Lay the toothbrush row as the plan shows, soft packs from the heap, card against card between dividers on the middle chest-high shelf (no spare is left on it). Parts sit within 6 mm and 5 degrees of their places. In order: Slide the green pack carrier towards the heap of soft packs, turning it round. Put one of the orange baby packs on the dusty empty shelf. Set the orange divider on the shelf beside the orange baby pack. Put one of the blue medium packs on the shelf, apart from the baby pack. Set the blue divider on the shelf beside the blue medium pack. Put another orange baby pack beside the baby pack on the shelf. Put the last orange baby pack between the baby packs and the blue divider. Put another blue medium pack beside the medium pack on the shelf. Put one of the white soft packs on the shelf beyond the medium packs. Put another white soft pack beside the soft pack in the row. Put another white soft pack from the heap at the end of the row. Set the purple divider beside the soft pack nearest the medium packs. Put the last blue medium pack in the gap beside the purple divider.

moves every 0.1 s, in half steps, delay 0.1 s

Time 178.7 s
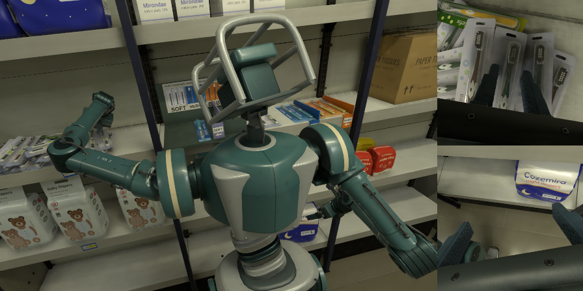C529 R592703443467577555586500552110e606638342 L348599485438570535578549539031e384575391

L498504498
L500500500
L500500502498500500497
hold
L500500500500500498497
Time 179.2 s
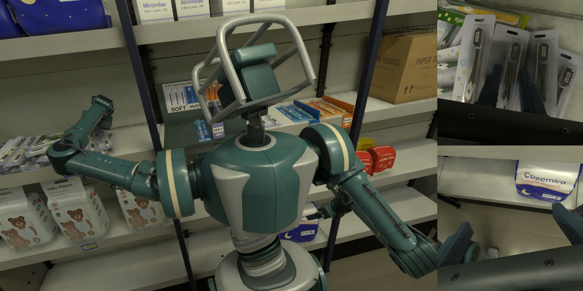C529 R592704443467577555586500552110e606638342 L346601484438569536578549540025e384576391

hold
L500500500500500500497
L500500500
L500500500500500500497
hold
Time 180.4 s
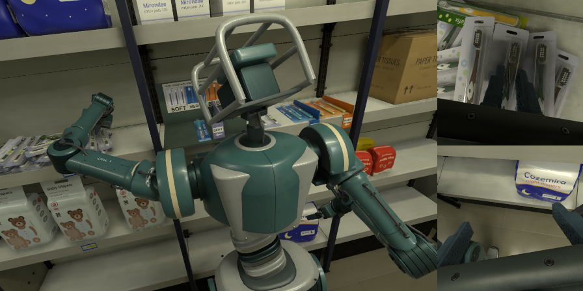C529 R592703443467577555586500552110e606638342 L348598485438570536578549539017e384575391

L551452456505518489500
L555462433506524483500
L560472421506528481500
L561476417506530481500
L563476414506530481500
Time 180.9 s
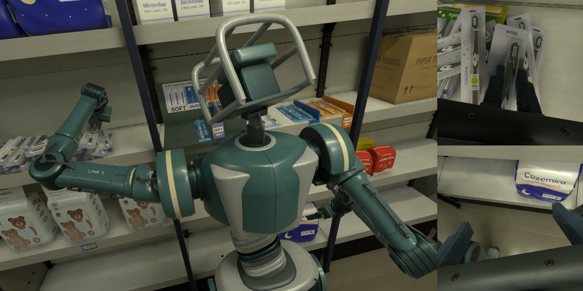C529 R592704443467577555586500552110e606638342 L363587470456574550590537525017e381578377

L563474413506530481500
L562474411506532479500
L564474410506532479500
L565474412506532479500
L565474412506532481500
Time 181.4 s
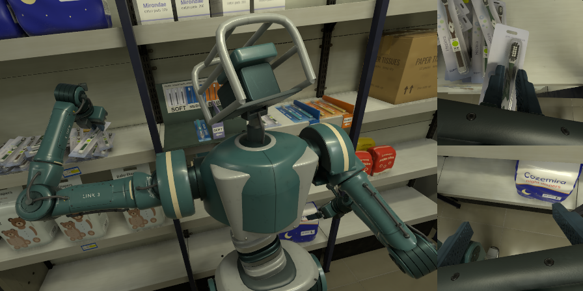C529 R592704443467577555586500552110e606638342 L380580446486576564598519499017e381590359

Re500500502 L564474410506532481500e507538473
L561474413506530479500
L557474419504528481500
L547480434502522486500
L533486454503516490500
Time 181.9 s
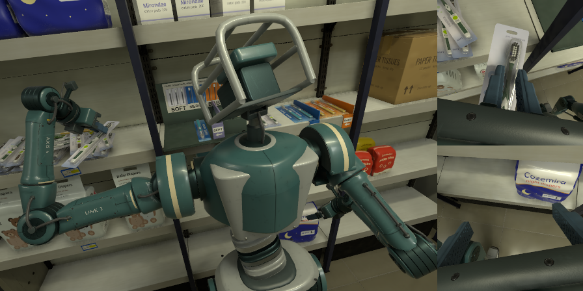C529 R592704443467577555586500552110e606638342 L397572423516572568596504473017e383599352

L517494476501510494500
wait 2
L500500500
hold
B500497500
B500493500
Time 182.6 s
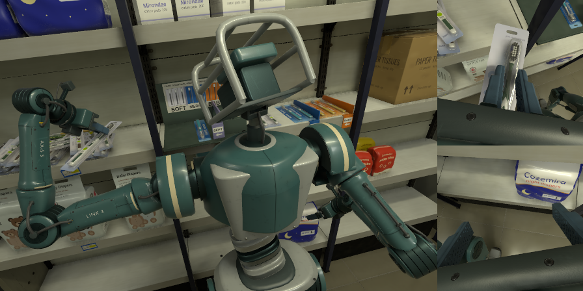C529 R592704443467577555586500552110e606638342 L400571418523570567595501468017e383601351

B500488500
B500483500
B500478500
B500474500
B501471500
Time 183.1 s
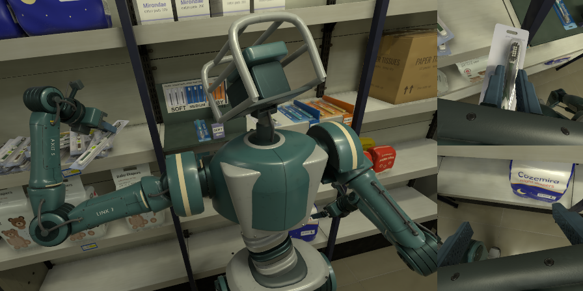C529 R599703445467577555586500552110e613638344 L407571420523570567595500468017e390601352

B501468500
B500466500
B500465500
B500464500
B500464500
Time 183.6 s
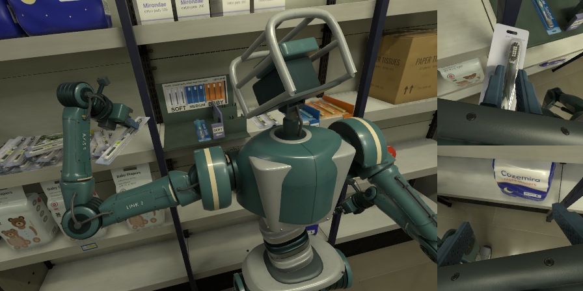C529 R616704448467577555586500552110e630638347 L425571423523570567595501468017e408601356

B501465501
B501466501
B500468500
B500470500
B500474500
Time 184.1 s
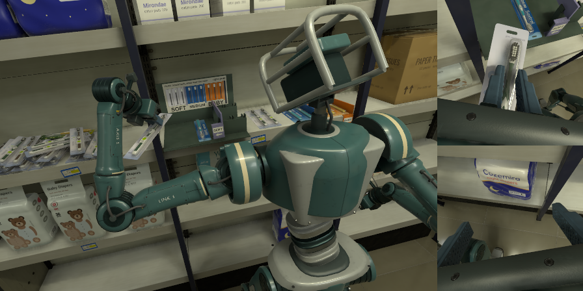C529 R637704453466577555585500552110e652638352 L445571428523571567595501468017e430601360

B500477500
B500481500
B500486500
B500492500
B500496500
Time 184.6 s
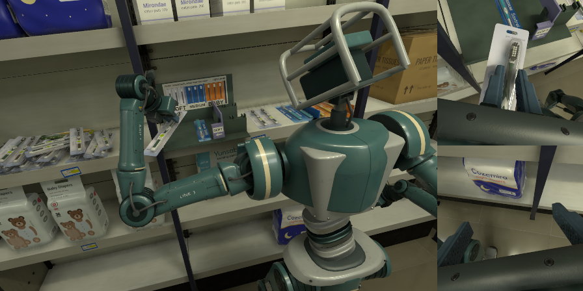C529 R647704455466577555585500552110e661638354 L455571430522571567595501468017e438601362

B501497500
B503492500
B506485500
B508479500
B509474500
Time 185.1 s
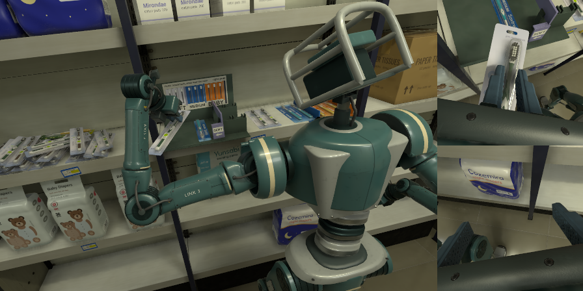C529 R650703457467577555585500552110e665638356 L458571431523570567595500468017e442601364

B510470500
B511467500
B512466500
B512467500
B511469500
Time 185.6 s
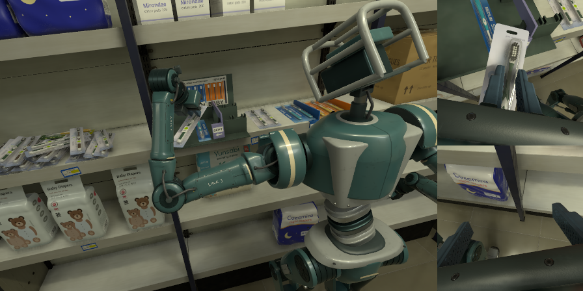C529 R666704466466577555585500552110e680638365 L474571440523570567595500468017e457601373

B510472500
B508477500
B506482500
B504488500
hold
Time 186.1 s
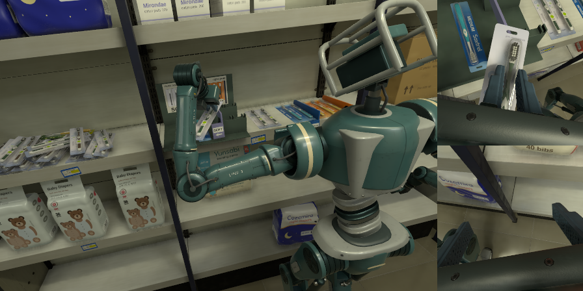C529 R679704474466577555585500552110e693638372 L487571448523571567595501468017e470601381

hold
hold
hold
hold
hold
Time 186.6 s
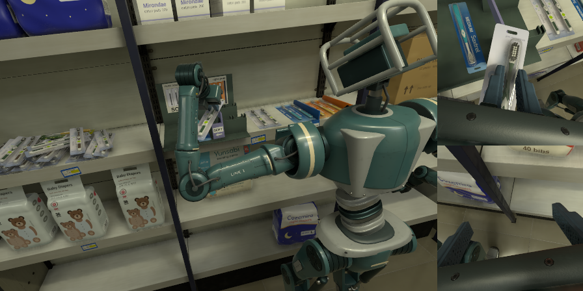C529 R680704474467577555585500552110e694638373 L488571449523571567595500468017e471601381

hold
L512502519498496500500
L525506542496490500500
L537508564494484501500
L545508576492480501500
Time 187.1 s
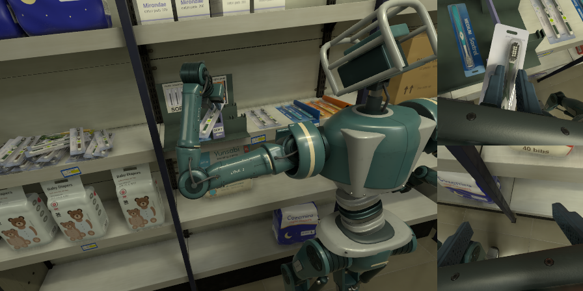C529 R680703474467577555585500552110e694638373 L491572453520572567596500471017e471599382

L549510581492478499500
L552512585492478499500
L550510583492480501500
L550510583492478501500
L552510583492478499500
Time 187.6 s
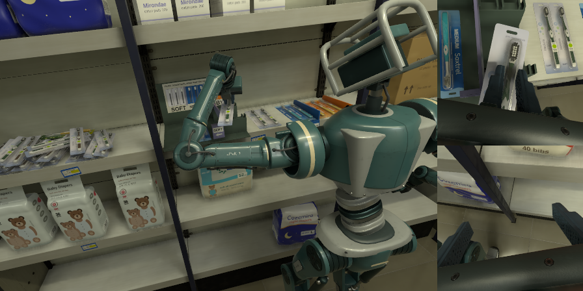C529 R680704474467577555585500552110e694638373 L504575476507577563600499491017e469583395

L552510583492480499500
L548514583492480501500
L546518583492480501500
L542526586494482501500
L534536585496486500500
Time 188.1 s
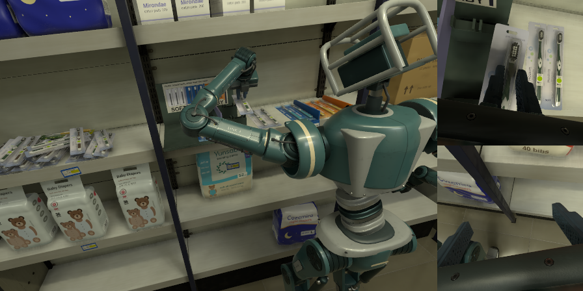C529 R680704474467577555585500552110e694638373 L518579499494582556599500511017e474566419

L519550578498490498500
L506562574
L499566561500498500500e510512533
L497562545e506512521
L497552527
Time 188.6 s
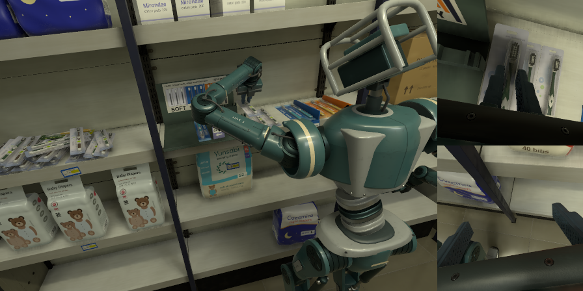C529 R680704474467577555585500552110e694638373 L523593520490584553598500519017e481565435

L499540510
L500522502
L500508498
hold
hold
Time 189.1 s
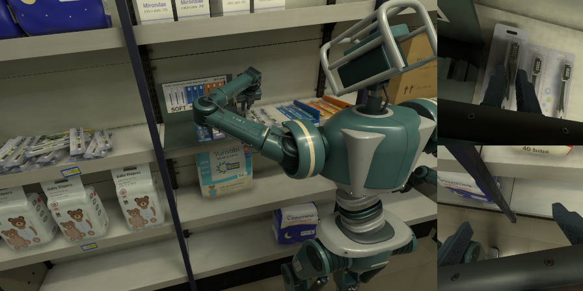C529 R680704474466577555585500552110e694638373 L522602523490584554598500519017e481568437

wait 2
L498498500
hold
L498500498
hold
L500500500
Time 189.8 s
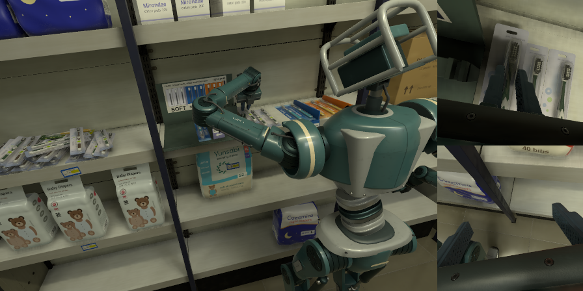C529 R680704474466577555585500552110e694638373 L522602523490584554598500519017e480568436

hold
L500502500
L500506496
L497508494
L497508494
L499510494
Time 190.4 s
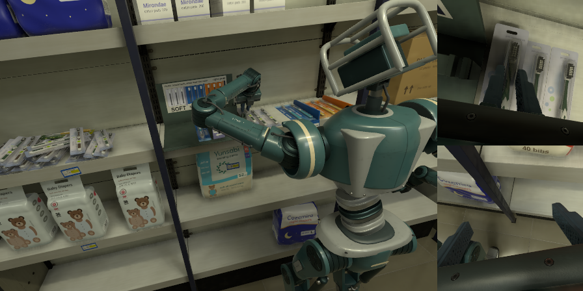C529 R680704474466577555585500552110e694638373 L522603522490584554598500519017e480569436

L499510494498500500500
L498510496
L498508496
L497508494
L497510494
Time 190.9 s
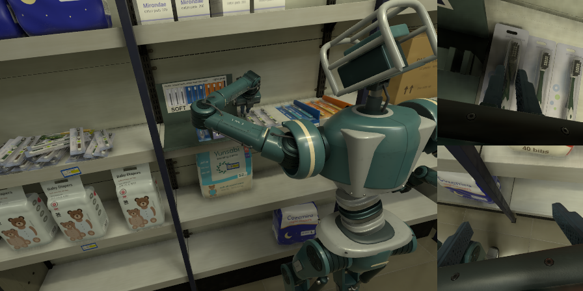C529 R680704474466577555585500552110e694638373 L521606521489584553598500519017e479570435

L500510498
L500508500
L498508500
L498508502
L500506502
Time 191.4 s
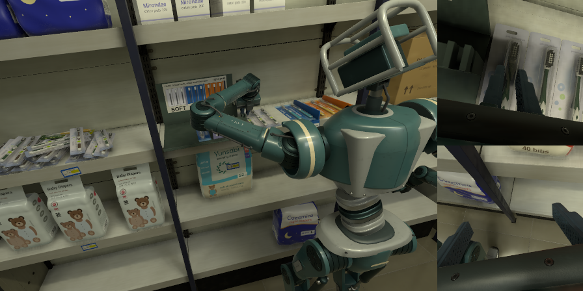C529 R680704474466577555585500552110e694638373 L521608520489584553598500519017e478571434

L500506504
L500506504
L498506502
L500500500
hold
hold
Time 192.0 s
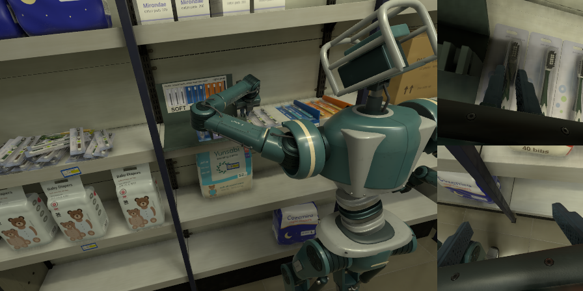C529 R680704474466577555585500552110e694638373 L521609521489584553598500519017e478572435

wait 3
L502500500
L504500500
hold
L500500500500500500509
L500500500
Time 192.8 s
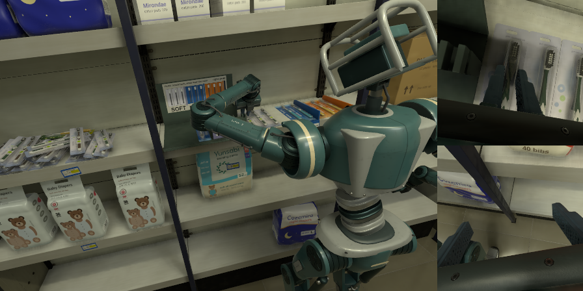C529 R680704474466577555585500552110e694638373 L521609521489584553598500519017e478571435

hold
hold
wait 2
L500474500
L498444500
L496418496
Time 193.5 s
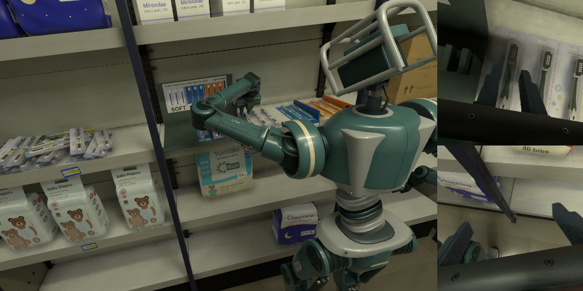C529 R680704474467577555585500552110e694638373 L521603521489584553598500519026e479570435

L487404491502500502504
L461410478504500502500
L435428463508500501500
L416448453510500501500e468512427
L410462450512500503500
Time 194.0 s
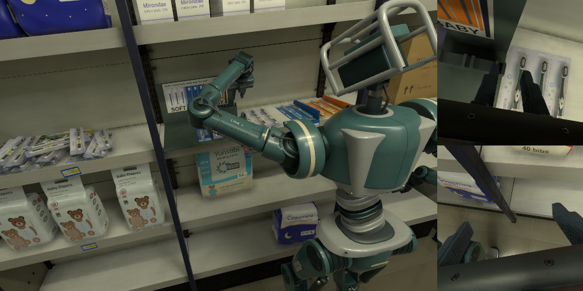C529 R680704474466577555585500552110e694638373 L511583515489581557598500519030e478566429

L410474452512500503500
L412484453510500503500
L429492462508500503500
L451496471506500501500
L476498487
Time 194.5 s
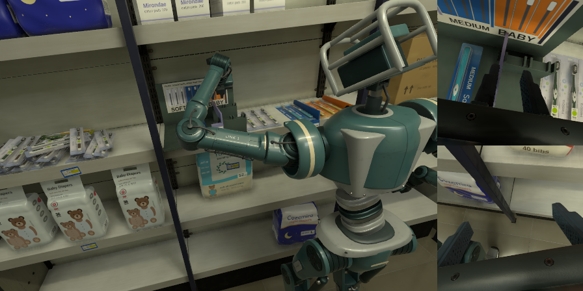C529 R680703474466577555585500552110e694638373 L489578503487575565598500519030e470575410

hold
hold
L500500500
hold
L499506506504500502500
L498518514506500501500
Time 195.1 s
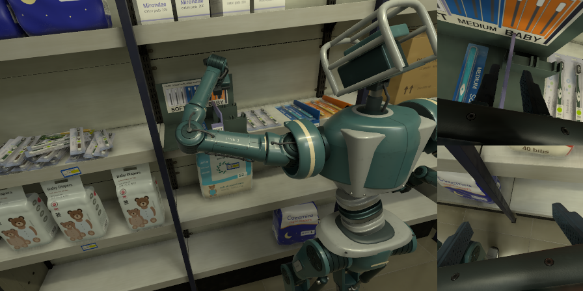C529 R680704474466577555585500552110e694638373 L487577502487574566598500519030e470577407

L496530519508500501500
L498534518506500501500
L499534512504500502500
L499528506
L498520502
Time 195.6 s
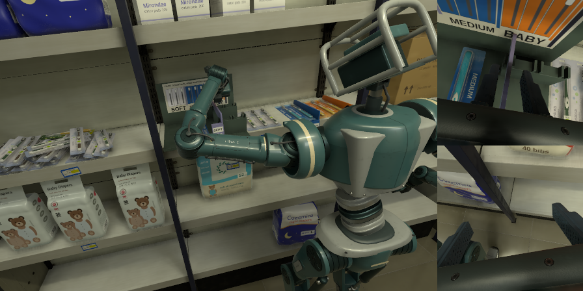C529 R680704474466577555585500552110e694638373 L486586506486571569598500519030e469581405

L500510500
hold
hold
L500500500500500500470
hold
hold
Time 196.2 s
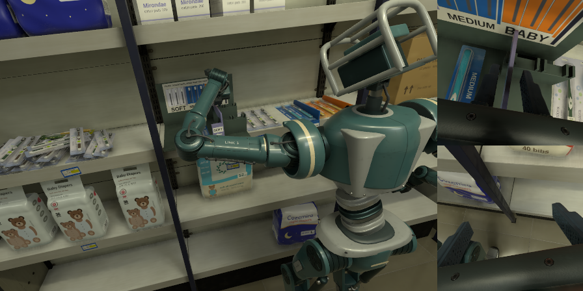C529 R680704474467577555585500552110e694638373 L486588506486571570598500519021e469582405

hold
hold
hold
hold
hold
L504478498
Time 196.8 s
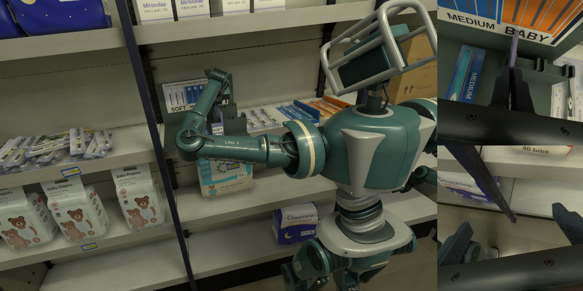C529 R680704474466577555585500552110e694638373 L486588506486571570598500519005e469582405

L514458496
L551464502e507470525
L588480510e510462537
L602492513e513464547
L606498514e518460552
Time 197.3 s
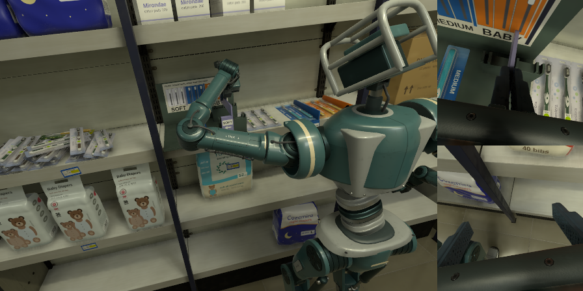C529 R680704474467577555585500552110e694638373 L502581507486570570598501519005e471574413

L608502514500500498500e525456558
L606504512e531456561
L604514515e533464565
L601528517e538468566
L597544517e542474566
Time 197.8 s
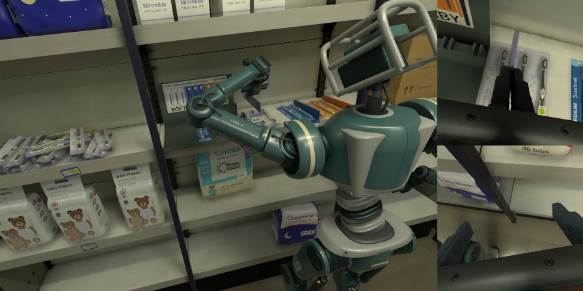C529 R680704474467577555585500552110e694638373 L529583511486570570598500520005e477565426

L591552518e544482566
L582554517e543488564
L576552514
L557544510
L539532506
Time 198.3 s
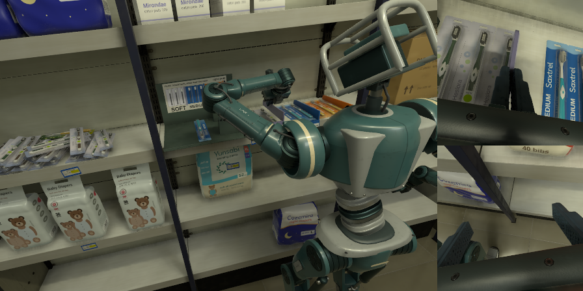C529 R680704474467577555585500552110e694638373 L553598516486570570598500519005e491560447

L519516504
hold
hold
hold
L500500500
L500504500
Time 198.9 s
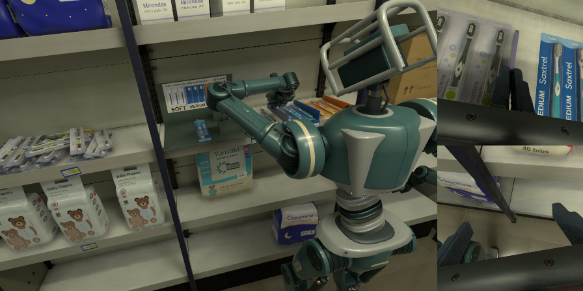C529 R680704474466577555585500552110e694638373 L555600516486570570598500519005e493560449

L500508500
L500510500
L500510502498498502500
L500510502
L500510500
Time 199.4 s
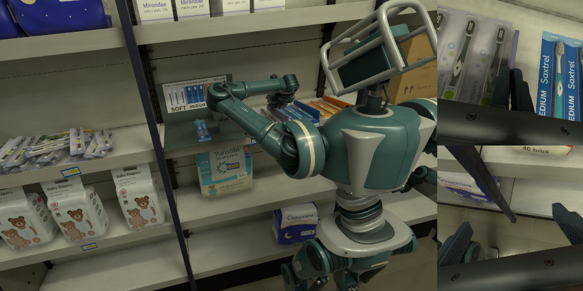C529 R680704474467577555585500552110e694638373 L555602516486571569598501520005e493561450

L500508500
L500506500
L500504500
L500504500
L500504500
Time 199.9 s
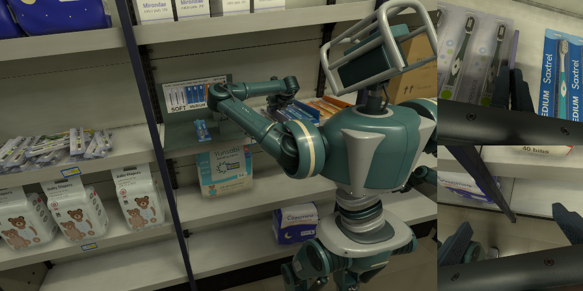C529 R680704474466577555585500552110e694638373 L555604516485571569598501520005e493562451

L500506500
L500506500
L500506498
L500500500
hold
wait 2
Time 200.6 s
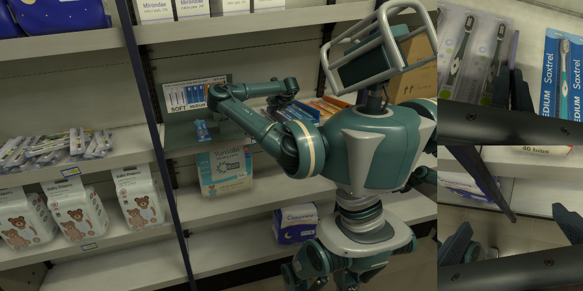C529 R680704474466577555585500552110e694638373 L555605516485571569598501520005e493562451

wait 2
L497500506
L493498513
L492498517
L494498517
L496498515
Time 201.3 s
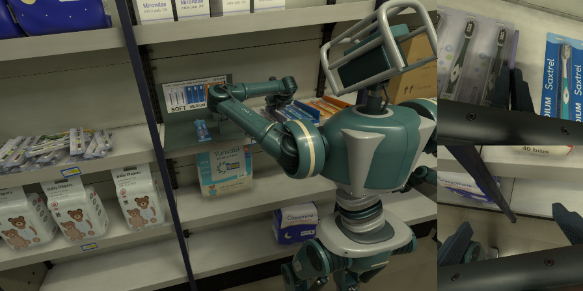C529 R680704474467577555585500552110e694638373 L554605519485571569598501520005e493563451

L499498510
L497498512
L498498514
L499498510
hold
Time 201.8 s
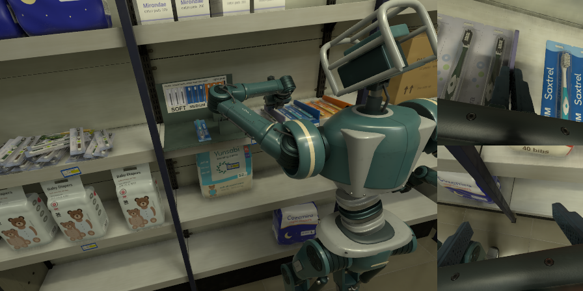C529 R680704474467577555585500552110e694638373 L553605523485570569598501520005e493563452

L500498498
hold
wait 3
L500500500
L498500504
L499500506
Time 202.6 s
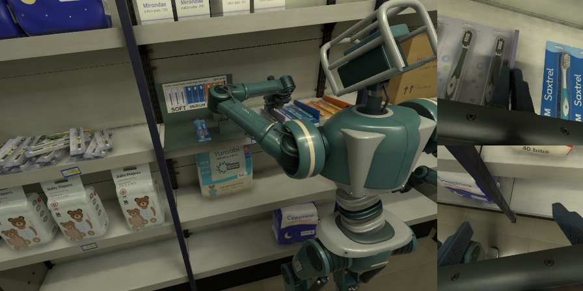C529 R680704474466577555585500552110e694638373 L553605523485570569598501520005e494564452

L499498508
L497496510
L500498500
hold
hold
